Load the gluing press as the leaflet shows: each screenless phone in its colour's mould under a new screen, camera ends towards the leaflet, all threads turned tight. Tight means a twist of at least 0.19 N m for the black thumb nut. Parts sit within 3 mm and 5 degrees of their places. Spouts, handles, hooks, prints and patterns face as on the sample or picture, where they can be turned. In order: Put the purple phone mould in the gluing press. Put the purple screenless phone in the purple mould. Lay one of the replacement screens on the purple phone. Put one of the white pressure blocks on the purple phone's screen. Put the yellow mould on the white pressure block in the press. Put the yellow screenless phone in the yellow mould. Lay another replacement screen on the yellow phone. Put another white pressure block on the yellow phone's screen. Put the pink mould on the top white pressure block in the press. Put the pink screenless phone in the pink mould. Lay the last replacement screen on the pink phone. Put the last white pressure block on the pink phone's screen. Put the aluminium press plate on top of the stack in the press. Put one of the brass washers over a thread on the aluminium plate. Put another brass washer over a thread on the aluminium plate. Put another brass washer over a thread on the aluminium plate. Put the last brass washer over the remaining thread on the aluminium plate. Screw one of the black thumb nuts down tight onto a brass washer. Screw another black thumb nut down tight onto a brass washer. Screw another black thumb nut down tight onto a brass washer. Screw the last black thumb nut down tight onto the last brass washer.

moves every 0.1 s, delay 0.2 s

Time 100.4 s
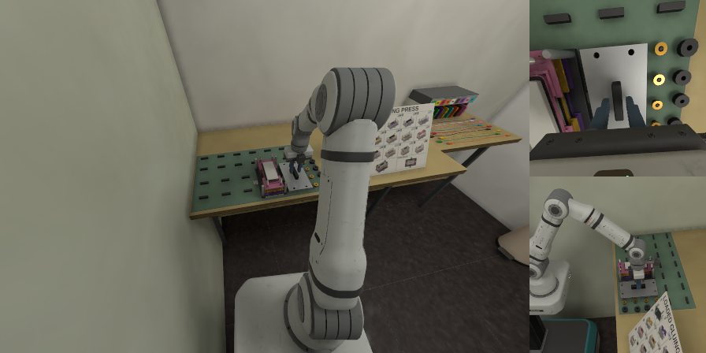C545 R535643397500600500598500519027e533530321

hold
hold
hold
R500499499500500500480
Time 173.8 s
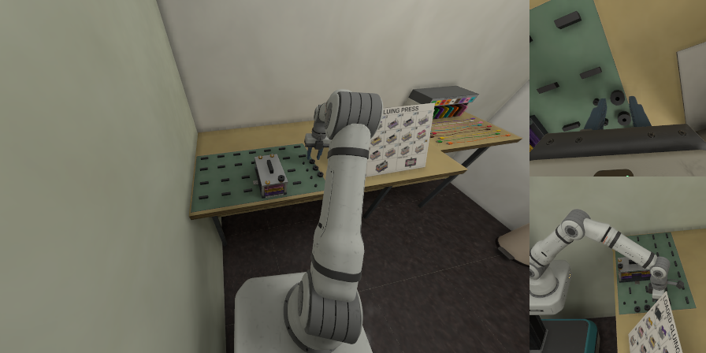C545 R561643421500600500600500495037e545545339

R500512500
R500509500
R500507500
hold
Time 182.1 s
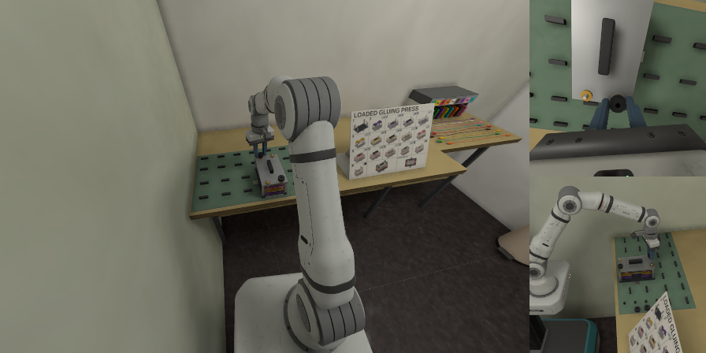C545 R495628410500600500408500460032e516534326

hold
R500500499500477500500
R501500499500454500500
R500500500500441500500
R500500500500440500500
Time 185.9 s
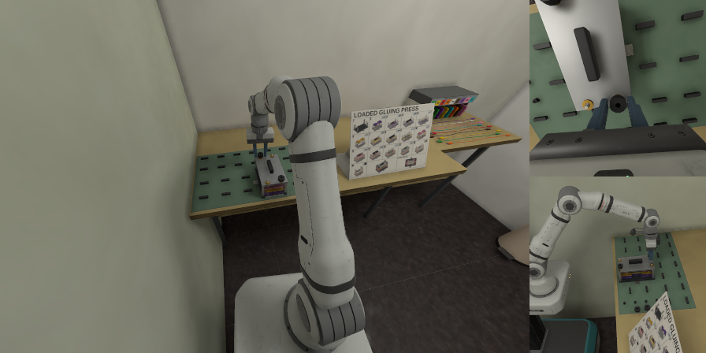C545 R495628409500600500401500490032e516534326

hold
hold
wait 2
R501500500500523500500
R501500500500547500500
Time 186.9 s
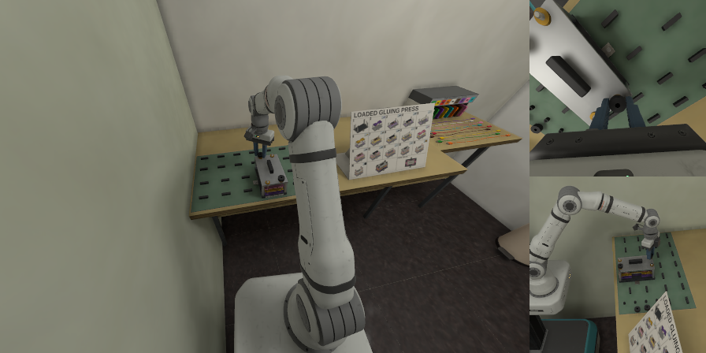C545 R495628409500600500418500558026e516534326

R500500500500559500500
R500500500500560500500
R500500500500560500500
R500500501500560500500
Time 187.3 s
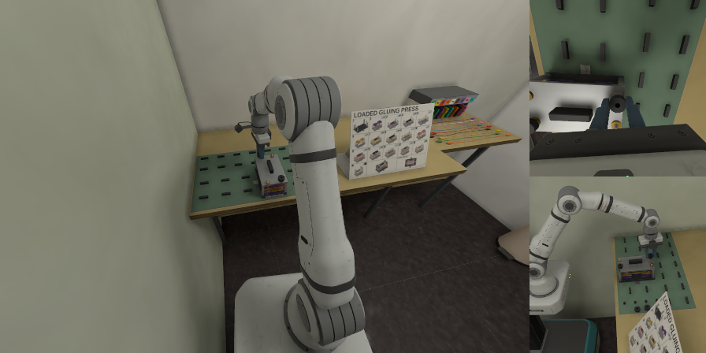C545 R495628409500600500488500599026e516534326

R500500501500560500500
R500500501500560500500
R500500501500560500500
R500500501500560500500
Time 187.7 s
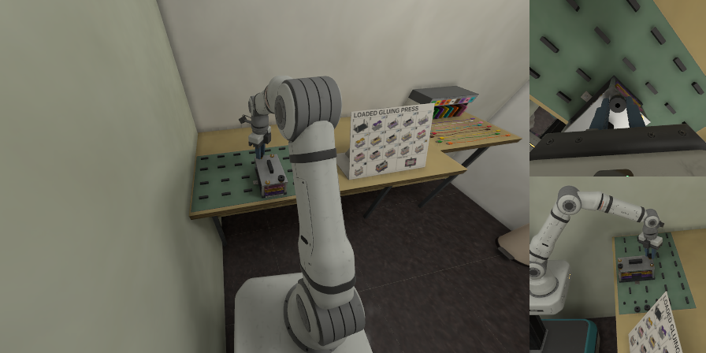C545 R495628409500600500566500575026e516534326

R500500501500560500500
R500500502500559500500
R500500502500559500500
R500499502500560500500
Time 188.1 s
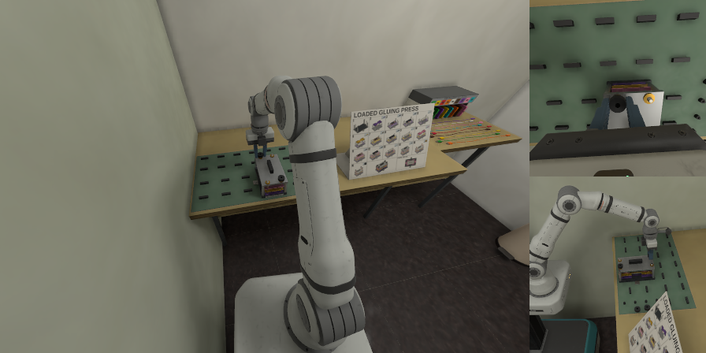C545 R495628409501600500600499492026e516534326

R501499502500560500500
R501499502500560500500
R501499502500560500500
R501499501500560500500
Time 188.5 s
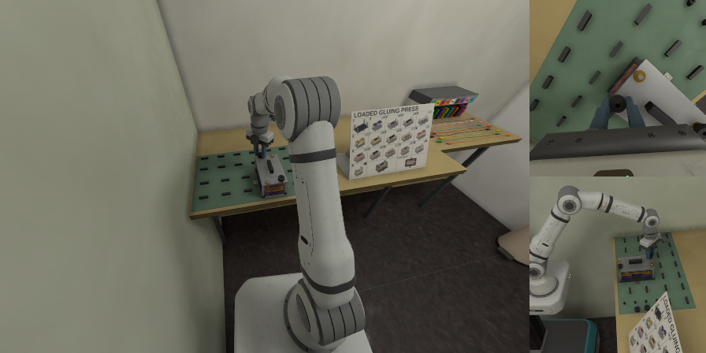C545 R495628409500600500569500428026e516534326

R501499501500560500500
R501499501500560500500
R501499501500560500500
R501499501500560500500
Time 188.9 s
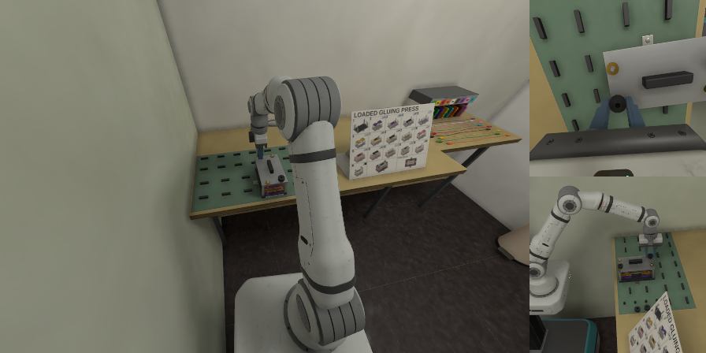C545 R495628409500600500493500400026e516534326

R501499501500560500500
R501499500500557500500
R501499500500544500500
R501499500500528500510
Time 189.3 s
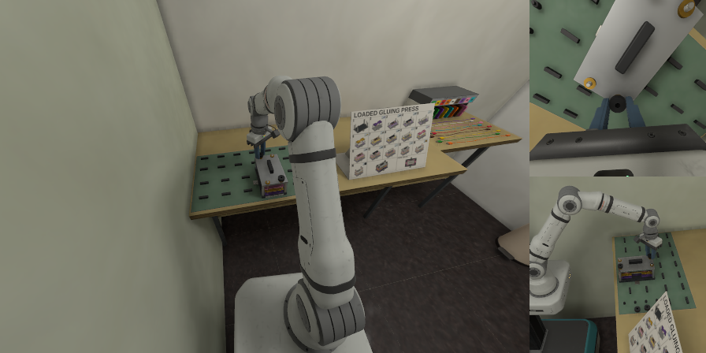C545 R495628409500600500422500438026e516534326

R501499500500514500506
hold
hold
hold
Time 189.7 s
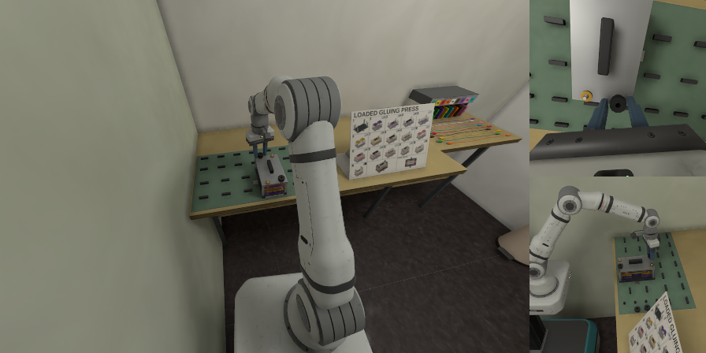C545 R495628409500600500408500460032e516534326

hold
R500500500500477500500
R500500500500453500500
R500500500500441500500
R500500499500440500500
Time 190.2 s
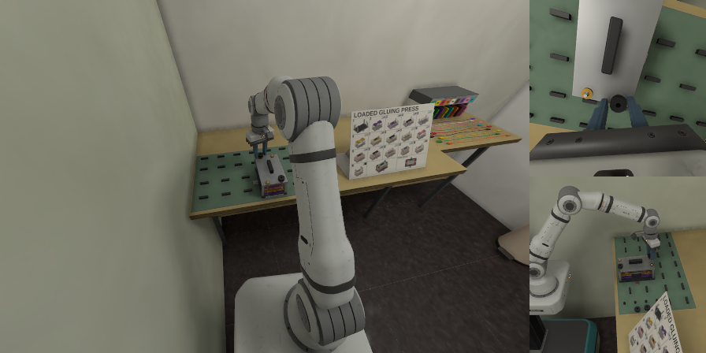C545 R495628410500600500424500435032e516534326

R500500499500440500500
R500500500500440500500
R500500500500440500500
R500500500500440500500
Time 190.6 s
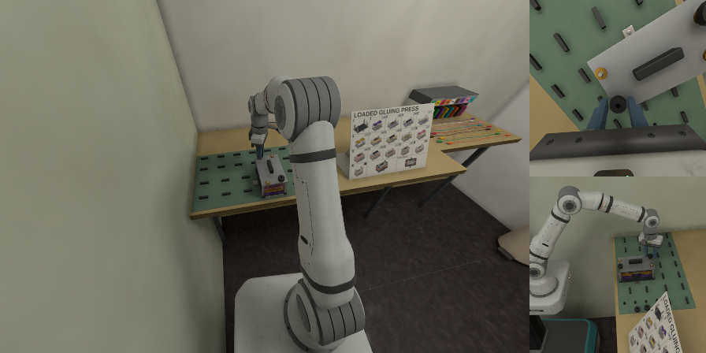C545 R495628409500600500498500400032e516534326

R500500500500441500500
R500499500500441500500
R500500500500440500500
R500500500500440500500
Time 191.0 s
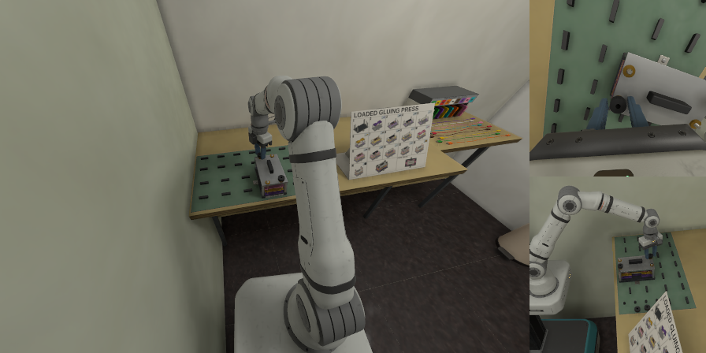C545 R495628409500600500572500431032e516534326

R500500500500440500500
R500499500500440500500
R500499499500440500500
R500500500500440500500
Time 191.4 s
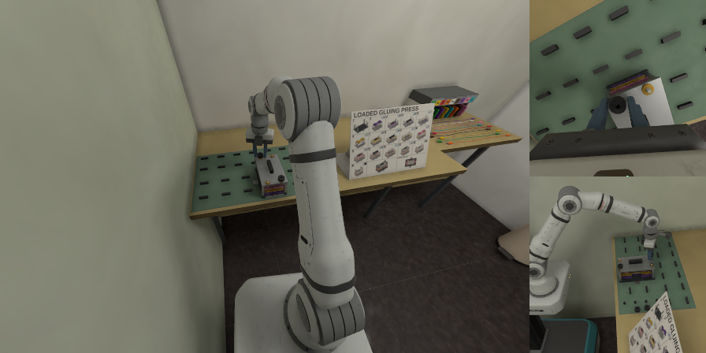C545 R495628409500600500598500518032e516534326

R500500500500441500500
R500500500500441500500
R500500499500440500500
R500500500500440500500
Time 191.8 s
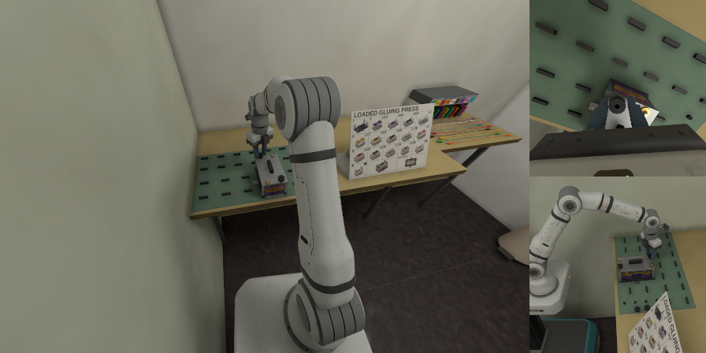C545 R495628409500600500554500584032e516534326

R500500500500440500500
R500499500501440500500
R501499499501440500500
R500500500500440500500
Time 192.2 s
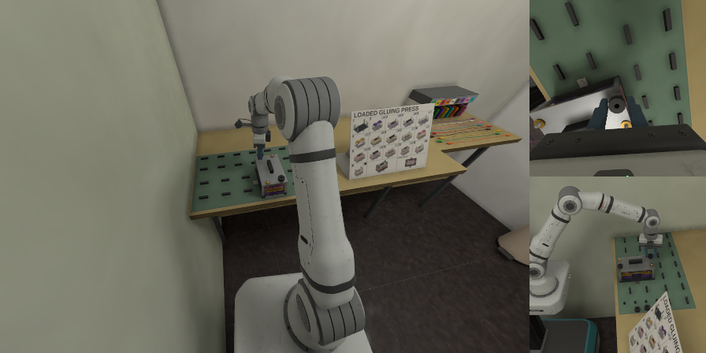C545 R495628409500600500483500599032e516534326

R500500500500440500500
R500500500500440500500
R500499499501441500500
R500500500500443500500
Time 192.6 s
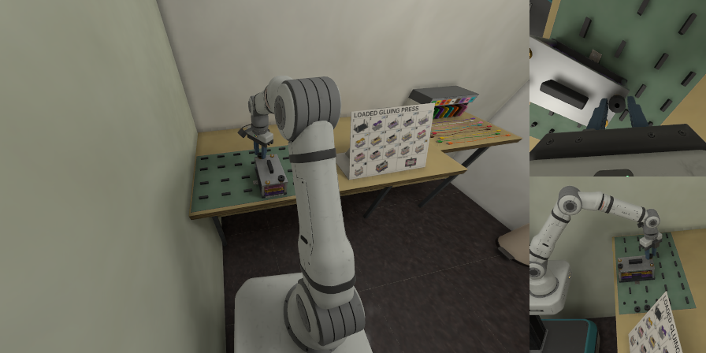C545 R495628409500600500416500554032e516534326

R500500500500456500500
R500500500500471500500
R500499500500486500500
R500500500
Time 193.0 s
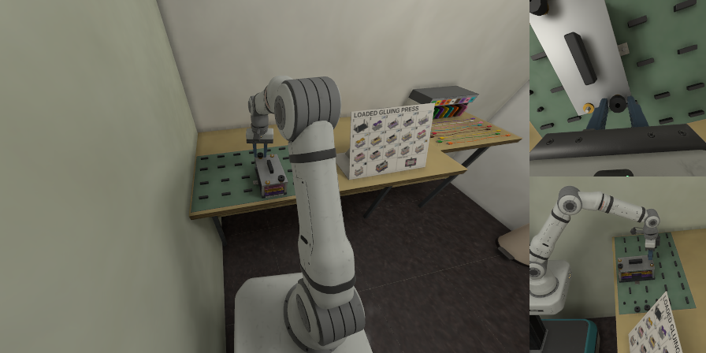C545 R495628409500600500400500494032e516534326

hold
R500500500500500500482
hold
R500500500
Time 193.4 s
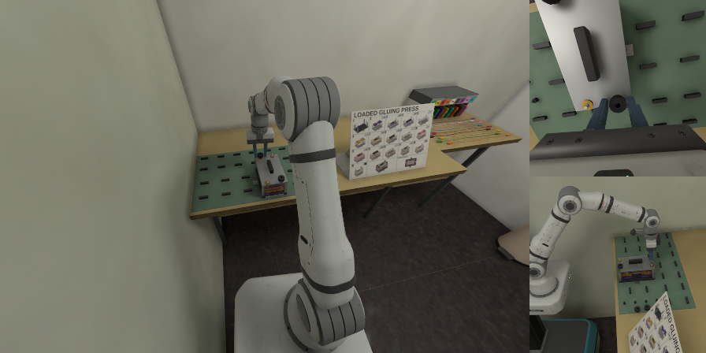C545 R495628409500600500401500489032e516534326

hold
hold
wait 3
R501500499500524500500
R501500499500547500500
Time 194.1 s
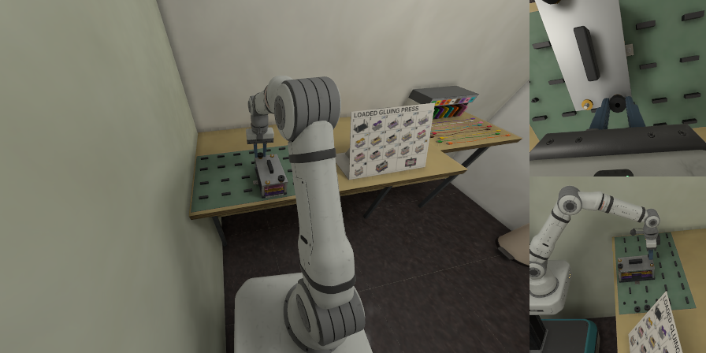C545 R495628410500600500401500489026e516534326

R500500499500559500500
R500500500500559500500
R500500500500560500500
R500500500500560500500
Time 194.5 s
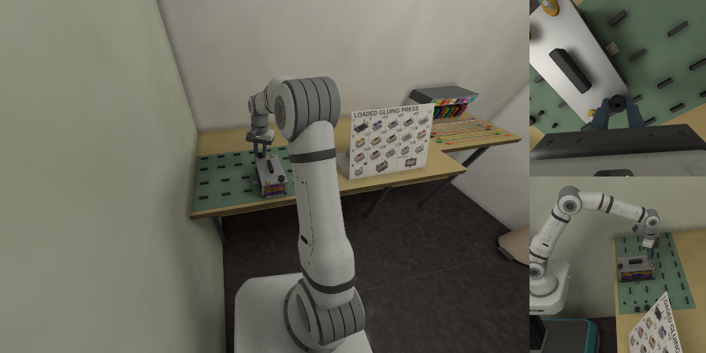C545 R495628409500600500413500549026e516534326

R500500500500560500500
R499500500500560500500
R499500500500560500500
R499500501500560500500
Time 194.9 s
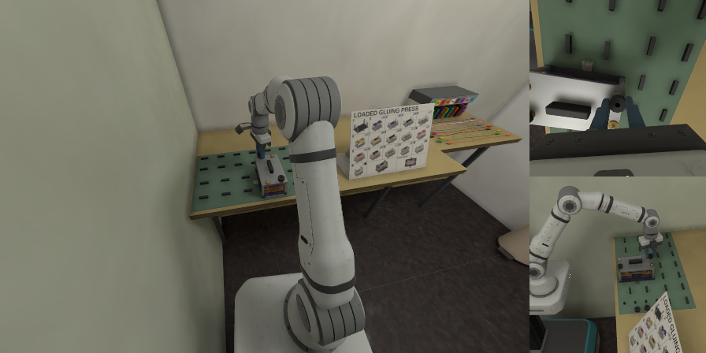C545 R495628409500600500477500597026e516534326

R499500501500560500500
R499500501500560500500
R499500501500559500500
R499500502500559500500
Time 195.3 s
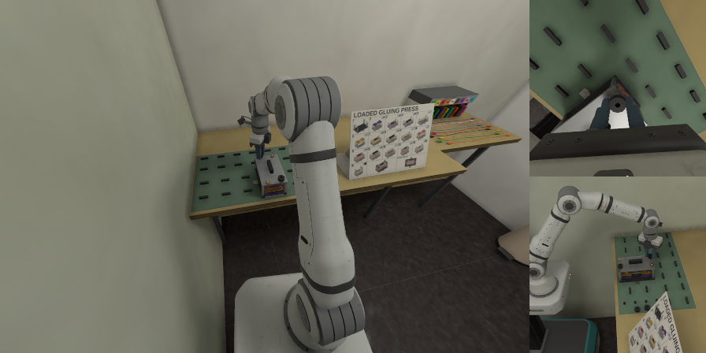C545 R495628409500600500557500582026e516534326

R500500502500560500500
R500500502500560500500
R500500502500560500500
R500500502500560500500
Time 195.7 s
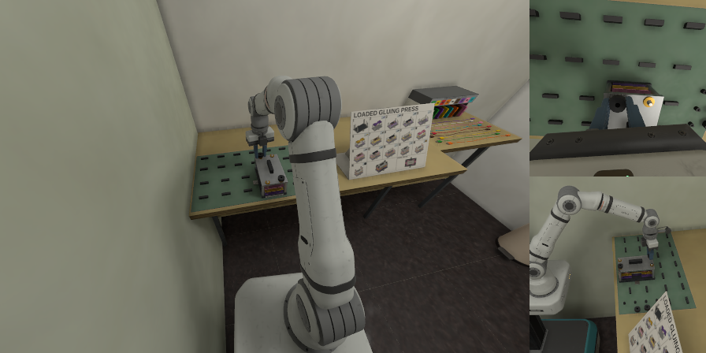C545 R495628409500600500600500503026e516534326

R501500502500560500500
R501499502500560500500
R501499502500560500500
R501499502500560500500
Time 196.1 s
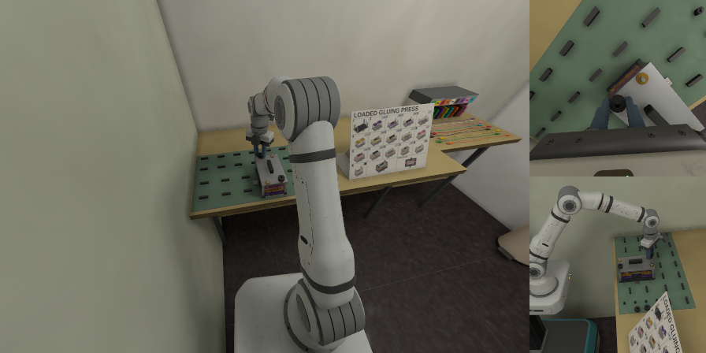C545 R495628409500600500576499436026e516534326

R502499501500560500500
R502499501500560500500
R502499501500560500500
R502499501500560500500
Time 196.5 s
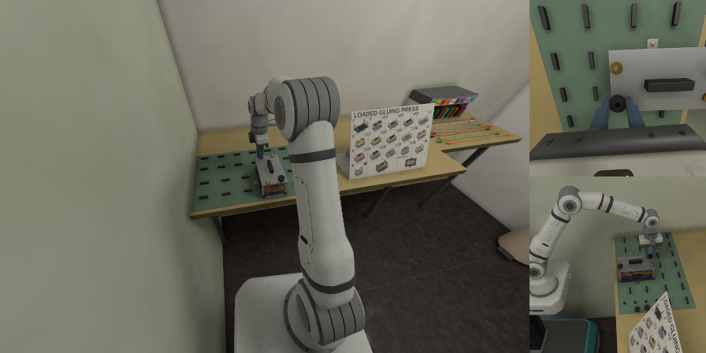C545 R495628409500600500503500400026e516534326

R502499500500560500500
R502499500500557500500
R502499500500544500500
R501499500500529500510
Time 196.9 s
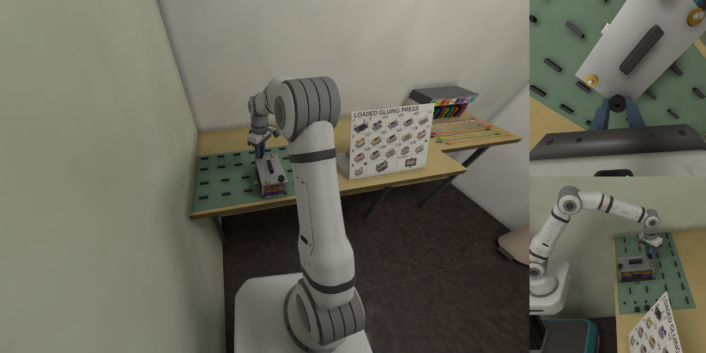C545 R495628409500600500422500437026e516534326

R501499500500514500506
hold
hold
hold
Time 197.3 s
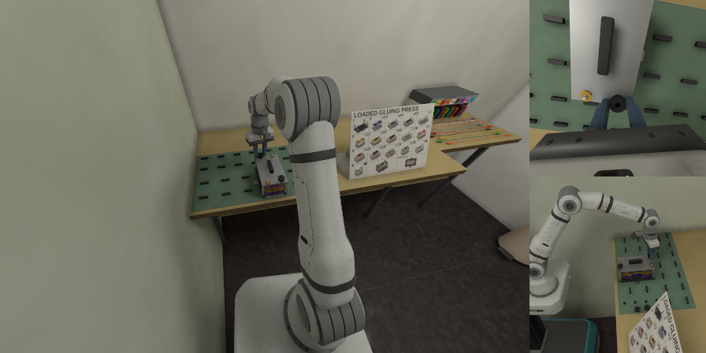C545 R495628410500600500408500460032e516534326

hold
R500500499500477500500
R500500499500454500500
R500500500500441500500
R500500500500440500500
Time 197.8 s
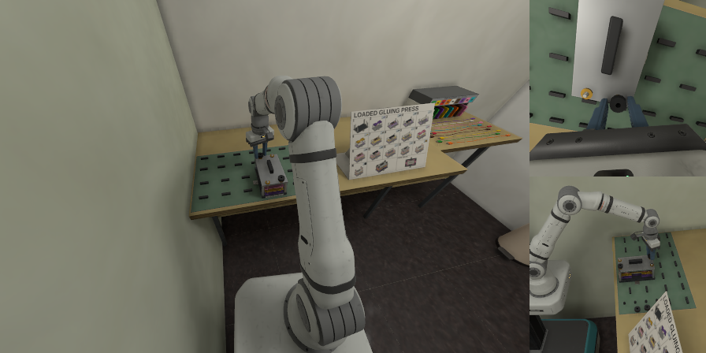C545 R495628409500600500424500435032e516534326

R500500500500440500500
R500500500500440500500
R500500500500440500500
R500500500500440500500
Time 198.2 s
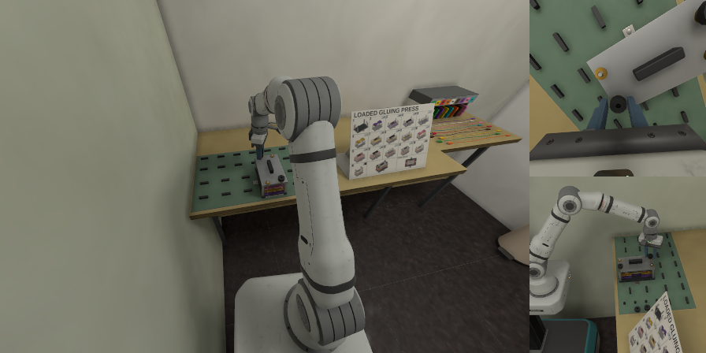C545 R495628409500600500508500400032e516534326

R500500500500441500500
R500500500500441500500
R500500500500440500500
R500499499500440500500
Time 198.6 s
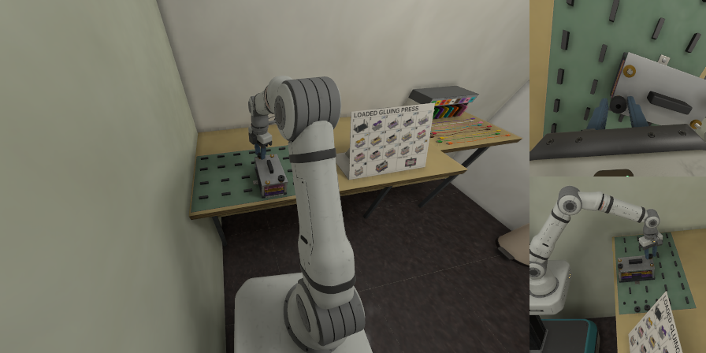C545 R495629410500600500572500431032e516534326

R500499499501440500500
R500500500501440500500
R500500500500440500500
R500500500500440500500
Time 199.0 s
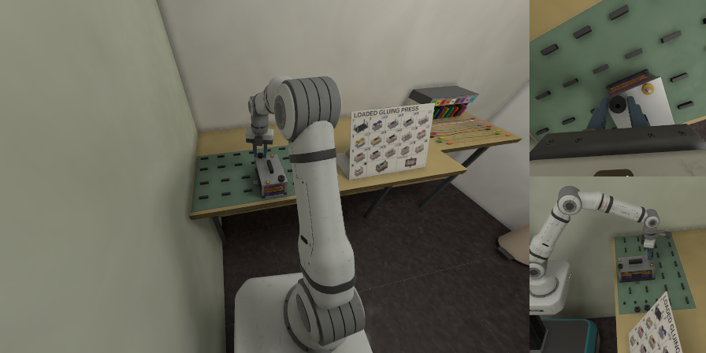C545 R495628409500600500600500507032e516534326

R501500500500440500500
R501500500500441500500
R500500500500441499500
R500500500500440500500
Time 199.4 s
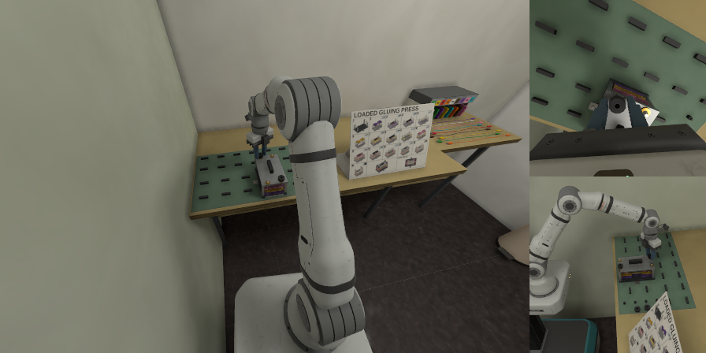C545 R495629409500600500554500584032e516534326

R500499499500440500500
R500499500500440500500
R500500500501440500500
R500500500500440500500
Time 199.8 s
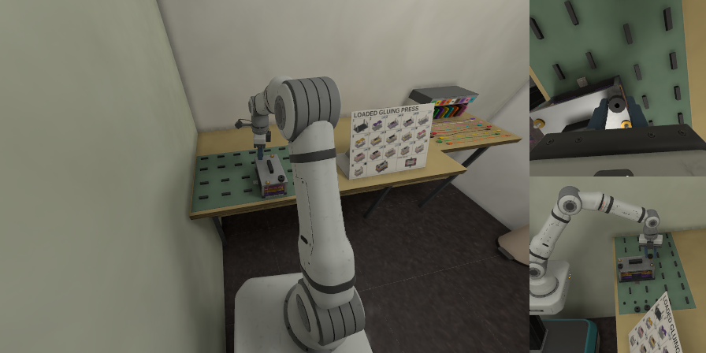C545 R495628409500600500473500596032e516534326

R500500500500441500500
R500500500500440500500
R500500500500440500500
R500499500500443500500
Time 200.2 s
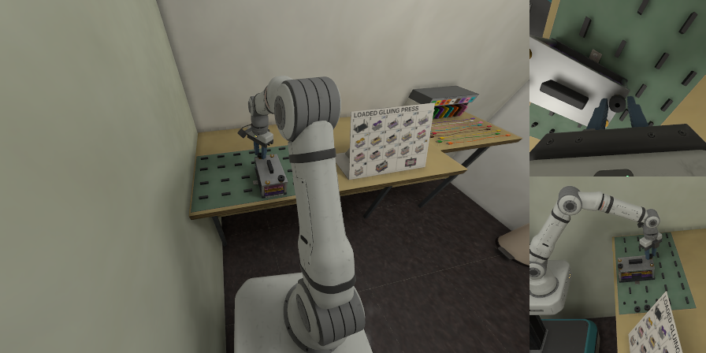C545 R495629409500600500416500554032e516534326

R500499500500456500500
R500500499500472500500
R500500499500486500500
R500500500
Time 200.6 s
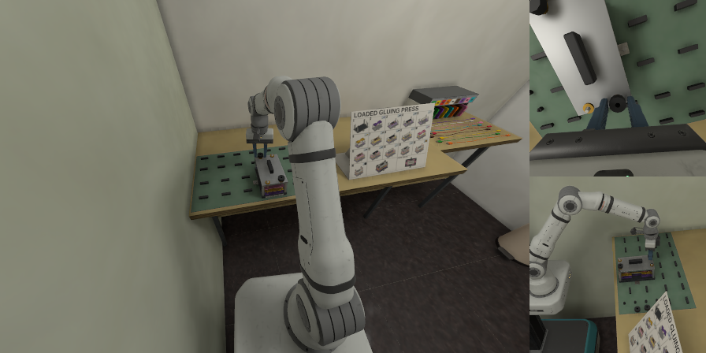C545 R495629409501600500400501494032e516534326

hold
R500500500500501500483
hold
hold
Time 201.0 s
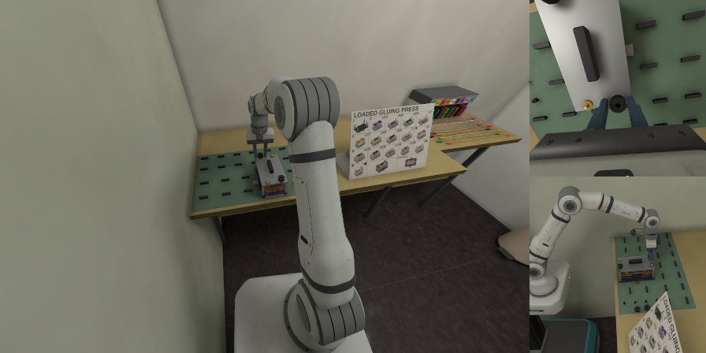C545 R495629409501600500401501490032e516534326

hold
hold
hold
R501500500500523500500
R501500500500546500500
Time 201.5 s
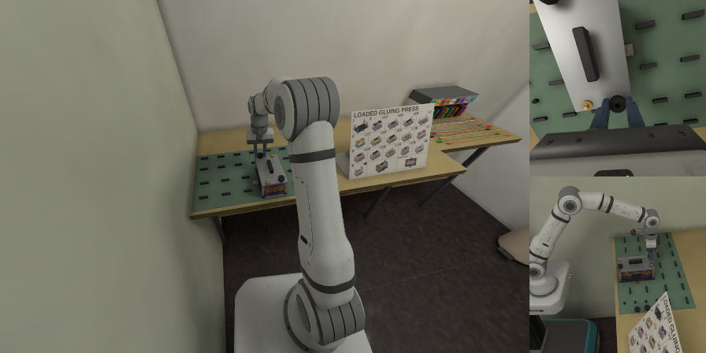C545 R495629409501600500400501490026e516534326

R500500500500559500500
R500500500500559500500
R500500500500560500500
R500500500500560500500
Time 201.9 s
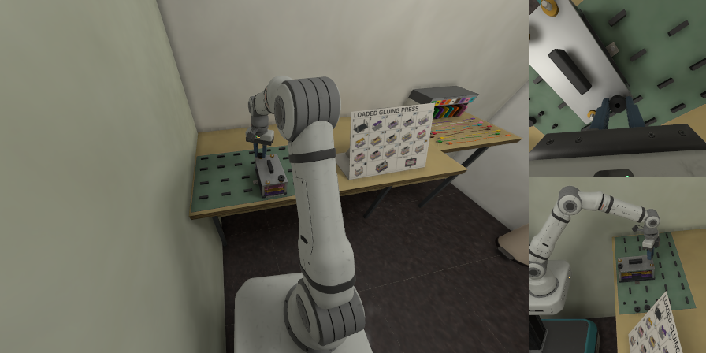C545 R495629409500600500413501549026e516534326

R500500500500560500500
R500500500500560500500
R500500500500561500500
R499500501500562500500
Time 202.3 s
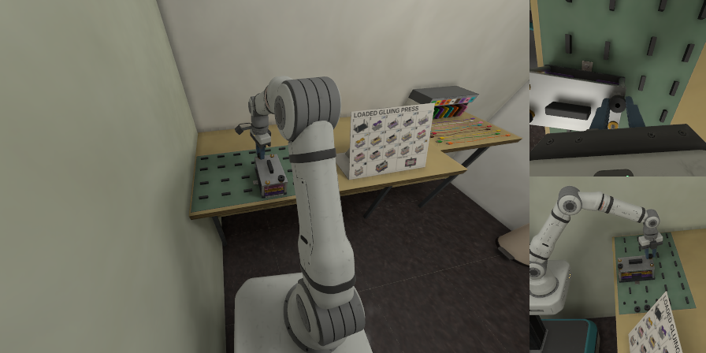C545 R495629409500600500476500597026e516534326

R500500501500562500500
R500500501500562500500
R500500501500561500500
R500500501500562500500
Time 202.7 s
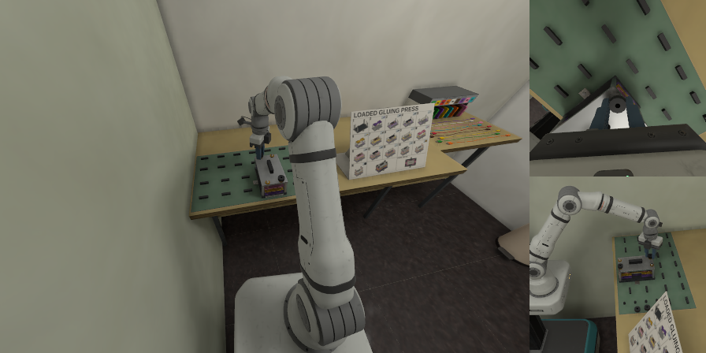C545 R495629409500600500564500577027e516534326

R500499501500562500500
R500499501500562500500
R500499501500561500500
R500500500500561500500
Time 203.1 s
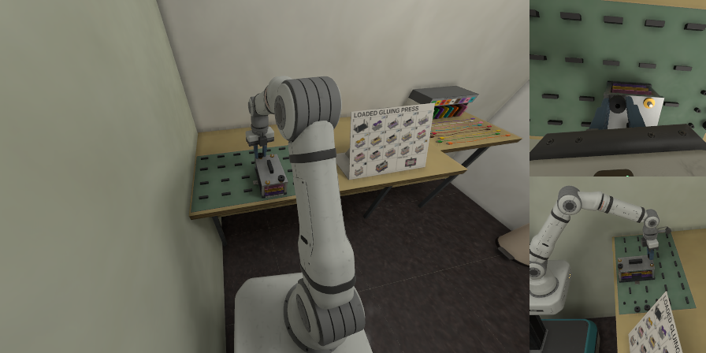C545 R495629409500600500599500514027e516534326

R500500500500561500500
R500500499500562500500
R500500499500562501500
R499500500500562500500
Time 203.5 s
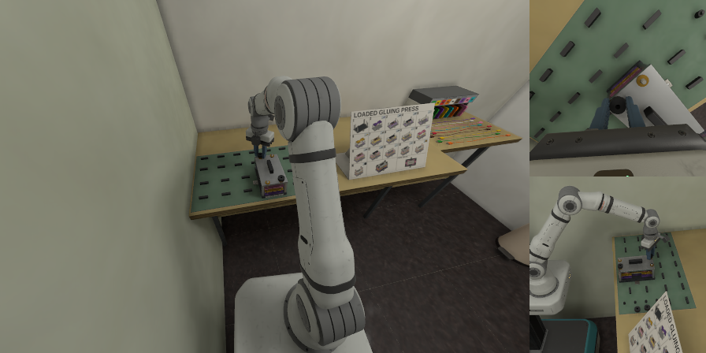C545 R495629410501600500577500437027e516534326

R500500500500561500500
R499499500500561500500
R499499501500562500500
R500500501500561500500
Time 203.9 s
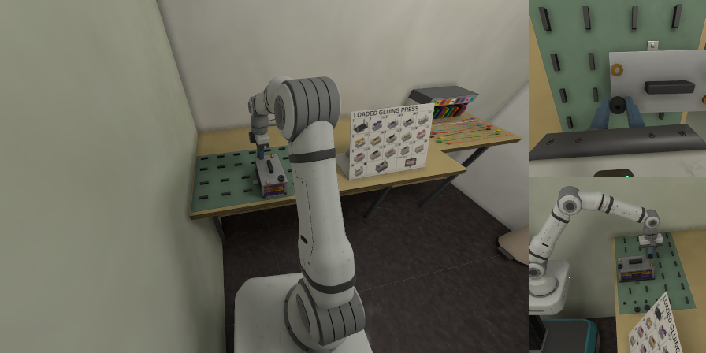C545 R495629409500600500495500400028e516534326

R500500501500554500500
R500500501500544500500
R500500501500528500500
hold
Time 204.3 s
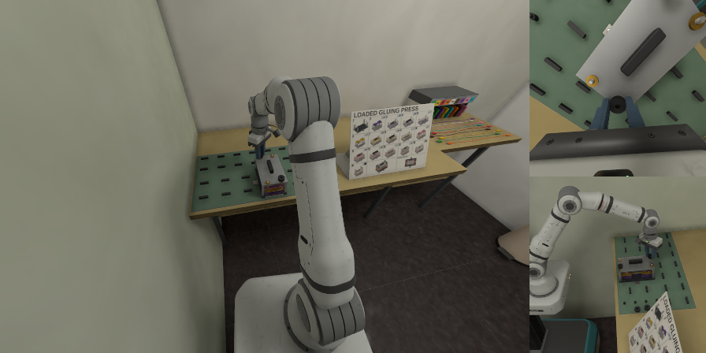C545 R495629409500600500434500424027e516534326

hold
hold
R501500501501501500510
R501500501501501500508
hold
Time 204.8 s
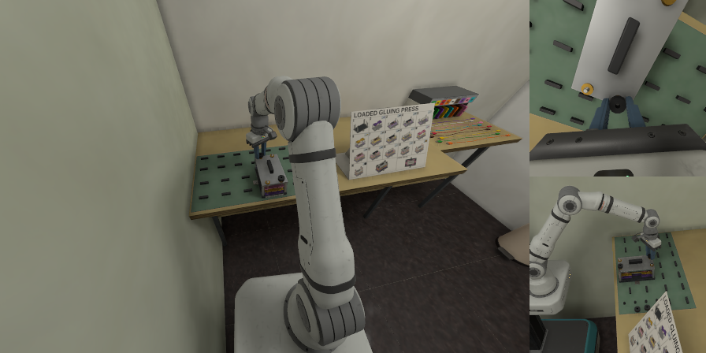C545 R495629409500600500423500436026e516534326

R500500500500501500500
hold
hold
hold
